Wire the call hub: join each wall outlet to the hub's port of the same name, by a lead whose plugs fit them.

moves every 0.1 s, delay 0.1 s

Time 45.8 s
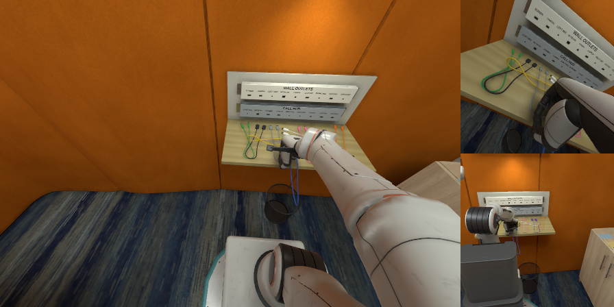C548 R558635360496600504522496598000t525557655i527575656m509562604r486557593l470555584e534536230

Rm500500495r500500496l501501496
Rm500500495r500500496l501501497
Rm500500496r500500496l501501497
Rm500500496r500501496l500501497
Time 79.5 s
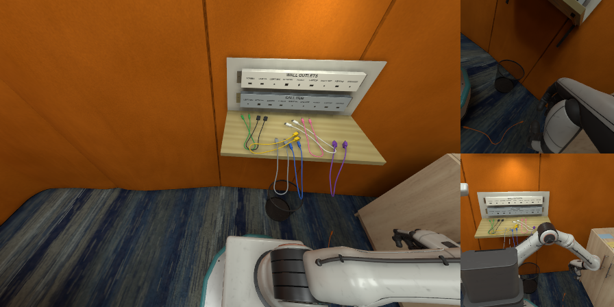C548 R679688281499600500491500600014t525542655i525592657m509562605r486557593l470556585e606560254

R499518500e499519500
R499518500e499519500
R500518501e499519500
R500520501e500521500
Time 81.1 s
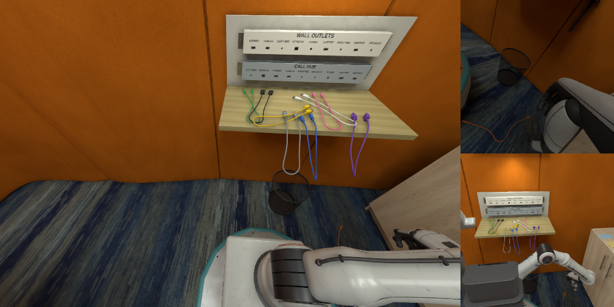C548 R680687280499600500491500600014t525542655i525592657m509561605r486557593l470556585e606561254

R500518500e499519500
R499518500e499519500
R499519500e500520500
R500519500e500520500
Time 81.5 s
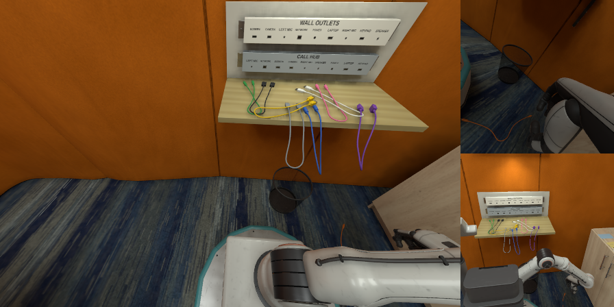C548 R680687281499600500491500600014t525542655i525592657m509561605r486557593l470556585e606560254

R500519500e500520500
R499519500e499519500
R499520500e499520500
R500519500e499520500
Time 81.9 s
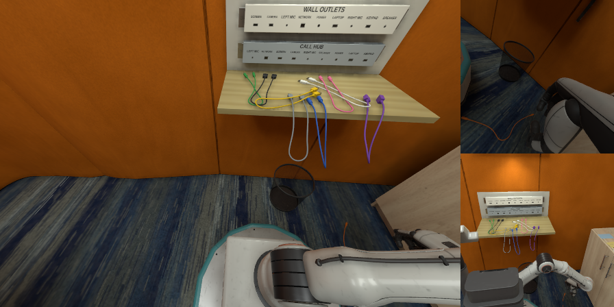C548 R680687281499600500491500600014t525542655i525592657m509561605r486557593l470556585e606560254

R500517500e499519500
R500514500e498517500
R500510501e498513500
R499506501e499508500
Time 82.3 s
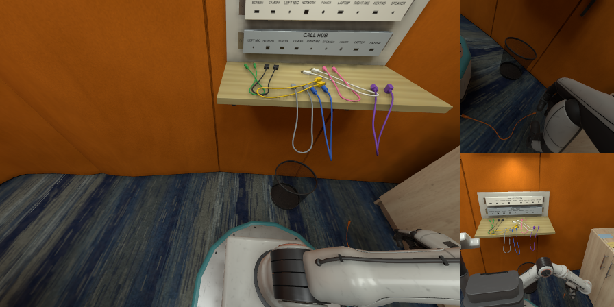C548 R680686280499600500491500600014t525542655i525592657m509561605r486557593l470556585e606560254

R499503500
hold
hold
R500500500
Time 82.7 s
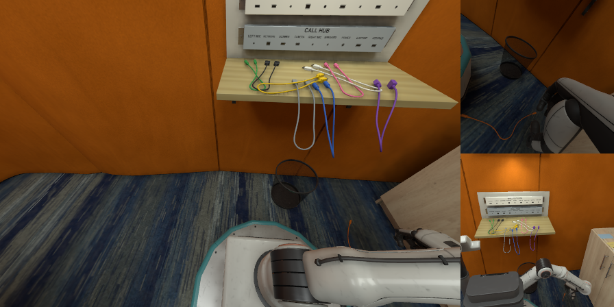C548 R680686281499600500491500600014t525542655i525592657m509562605r486557593l470556585e605559254

hold
R500501500t500504500i500497500
R500512500i500498499
R500526500t500505498i500496498m500500498r500500498l500500498
R500538501t500499500i500499500m500501500r500500501l501500500
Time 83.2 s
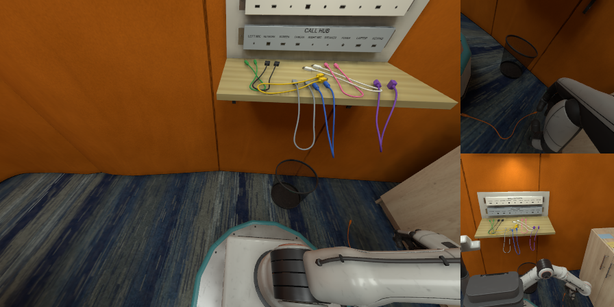C548 R680690280499600500491500600009t525545655i525590656m509561605r486557593l470556585e607560254

R501546500501500500500t500501499i500497499m500500499r500500499l501500499
R501550500t500504499i501494498m500500496r500500496l501500496
R502551500t500500501i500499501m500500501r500500501l500500501
R502550500t500500501i500499500r500500502l500500501
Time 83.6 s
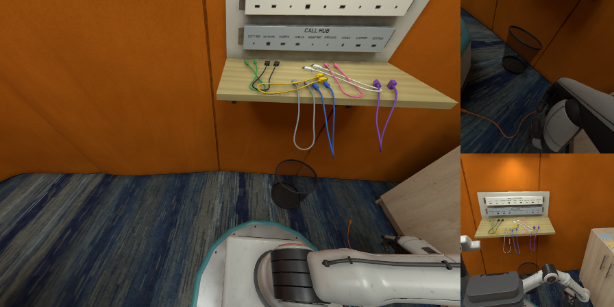C548 R680707281497600501491499600006t525547653i525587655m509561603r486557591l470556583e615572254

R501550500501500500500t500498501i500502501l500500502
R501550500r500500501l500500501
R501551500
R502550500
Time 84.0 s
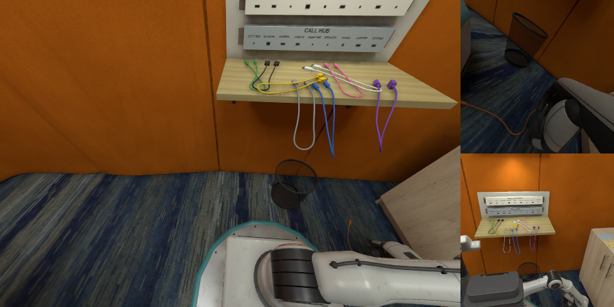C548 R681733281496600502491498600007t525546654i525588656m509562605r486557594l470556585e623588253

R502550500501500499500
R502549500
R502547500
R502538500500500499500
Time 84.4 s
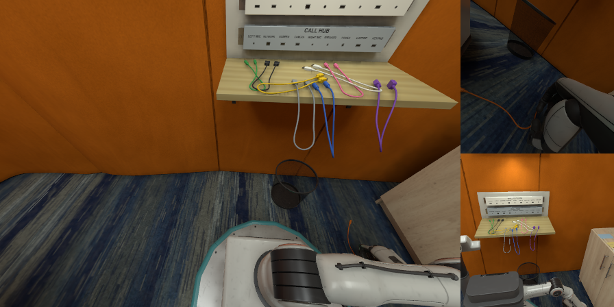C548 R681755281495600503491497600008t525546654i525588656m509562605r486557594l470556585e628608252

R501528500
R501515500
hold
R501499500
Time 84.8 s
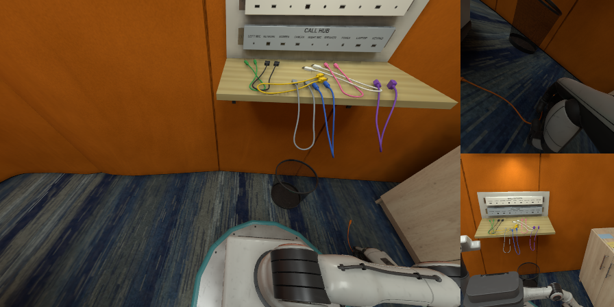C548 R681766281495600503491497600008t525546654i525588656m509562605r486557594l470556585e629621252

hold
hold
hold
R500508499500496500500t500501500
R500517499500493500500t500503499i500497499m500500499r500500499l500500499
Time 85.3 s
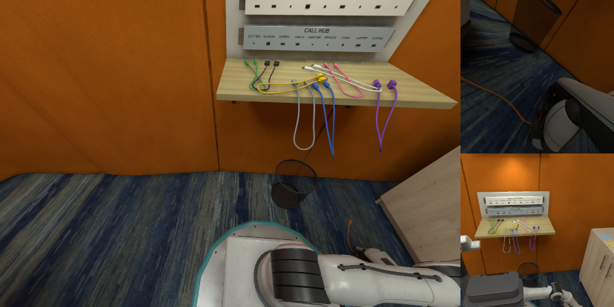C548 R682766280496600503490497599008t525546654i525588656m509562605r486557594l470556585e629620252

R499520500500495500500t500502500i500498500m500500501r499500500l501500500
R500516500t500502499i500498499m500501500l500500499
R501509500t500505498i500496498m500500497r500501497l500500497
Rt499500500i500499500m500501500r501500500l501500500
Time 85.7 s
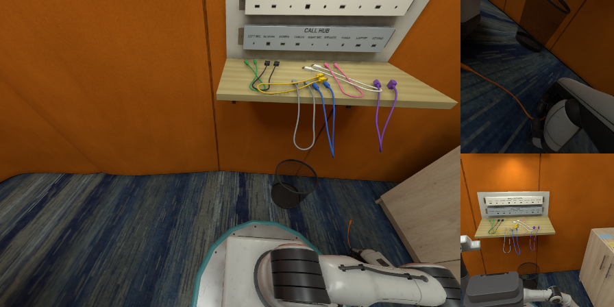C548 R681774280495600503484497599004t525549654i525586656m509562605r485557593l470556584e629630253

Rt500502500i500497500m500500499r500500498l501500499
Rt500497502i500501502m500500502r500500502l500500502
Rm500500502
R499501500
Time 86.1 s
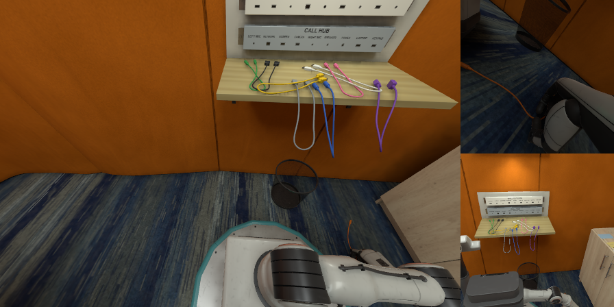C548 R682774280496600503484497599003t524549654i526584656m509562604r486557593l470556584e629631253

R499503500
R499504500
R500504500
R501503500
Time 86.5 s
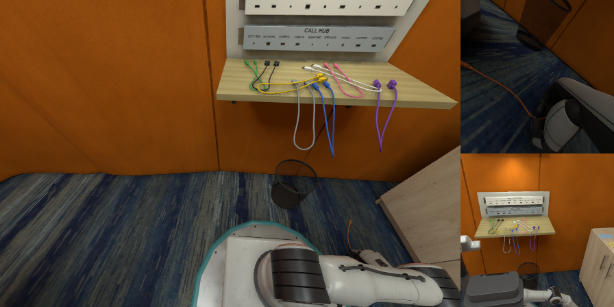C548 R681775280496600503484497599004t524548655i526585657m509562605r486557594l469556585e628632253

R501504500
R500504500
R500499500i499501500
hold
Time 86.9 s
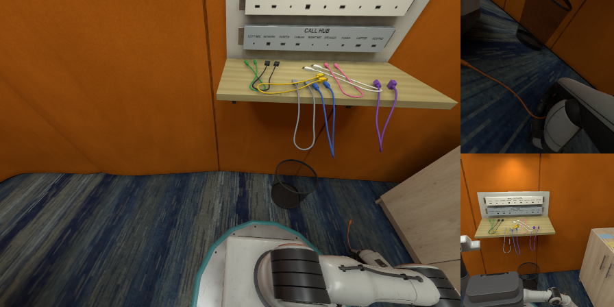C548 R682776280496600503484497599004t524548654i526585656m509562605r486557594l469556585e628634253

hold
hold
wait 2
R499500500501500501500t500503500i500497500
Rt500505500i501495500
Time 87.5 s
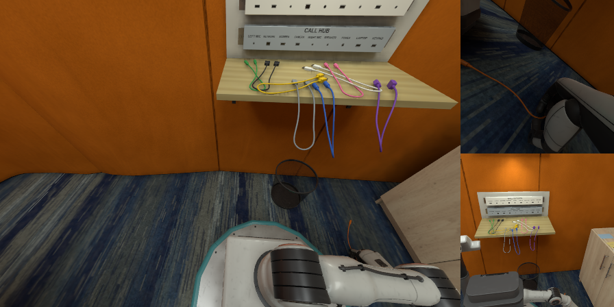C548 R682776280496600503484497599005t524548655i525586656m509562605r486557594l469556585e628634253

Rt500505500
R500500500t500504500i500495500
Rt500503500i500495500
Rt500503500i500495500
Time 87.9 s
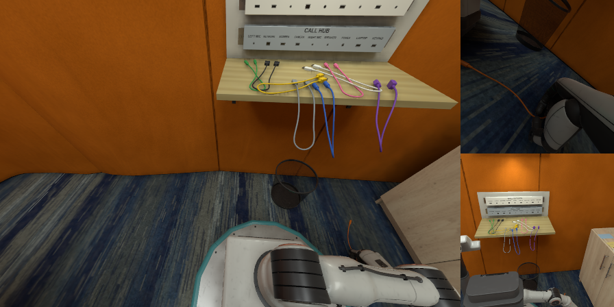C548 R681776280495600503484496599000t524552655i526581657m509562605r486557594l469556585e628635252

Rt500504500i501495500
Rt500504500i501495500
Rt500504500i501495500
R500501499t500505500i500495499
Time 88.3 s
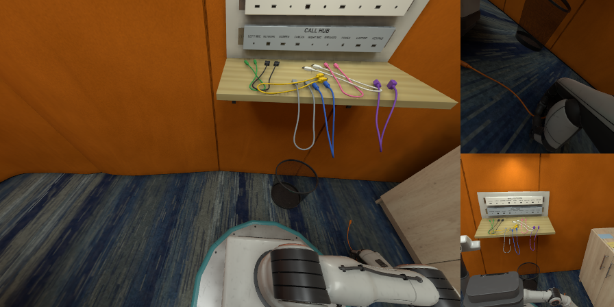C548 R681776281495600504484496599000t524556655i527576657m509562605r486557594l469556585e628635252

Rt500505499i500495498
Rt500502498i500497498
Rt501505497i501494497m500500497r500500497l501500498
Rt501509495i502490495m500499495r500500496l501501496
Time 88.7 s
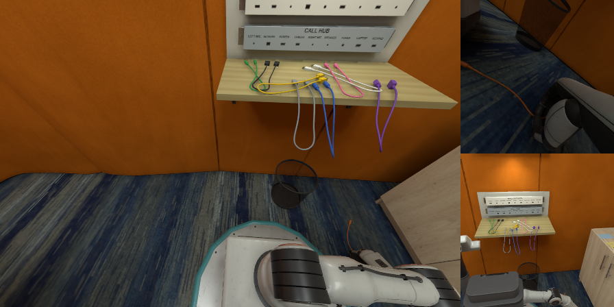C548 R681776281495600504484496599000t524558655i526575657m509562605r486557594l469556585e628635252

Rt501510495i502490495r500500496
R500499499m500500495r500500496l501501496
R500494499m500500495r500500496l501501497
R500489499m500500496r500500496l501501497
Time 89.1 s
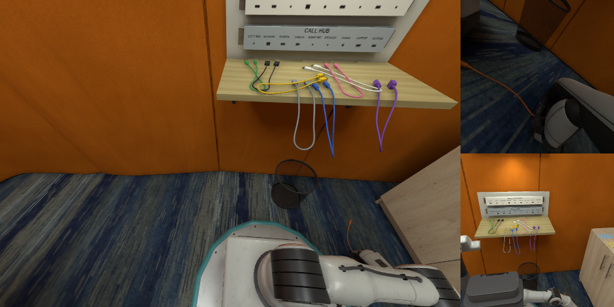C548 R681776281495600504484496599000t524558655i527575657m509561601r486557590l470557581e628635252

R500486500m500500496r500501496l500501497
R500482500m500500496r499501496l500500497
R499474501499500499500m500500496r499501496l500501497
R500466501499501499500m500501496r499501496l500501497
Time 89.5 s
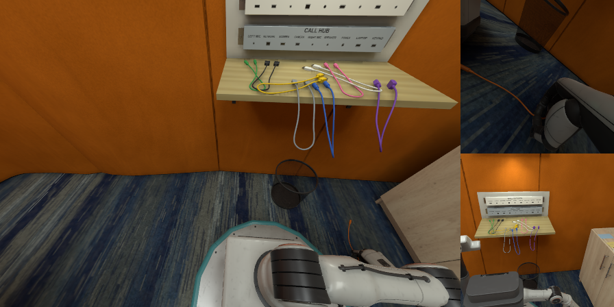C548 R681772280495600503484496599000t524558655i527575657m509562595r486558584l470558576e629628252

R499460501499501499500
R499456501499501499500m500502498r500502498l500501498
R499455501499501499500
R499455501499501500500r500502499
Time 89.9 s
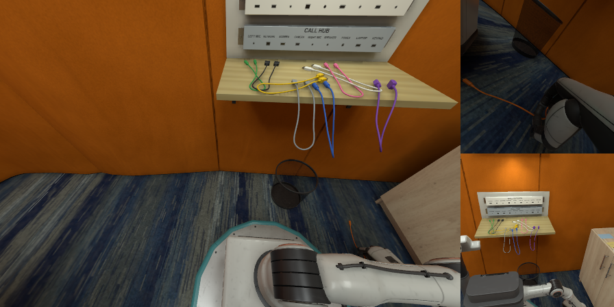C548 R681756280498600502485498599000t524558655i527575657m510563590r486559580l469559573e629609253

R498455501499501500500
R497453502
R497451502500501501500
R497450502
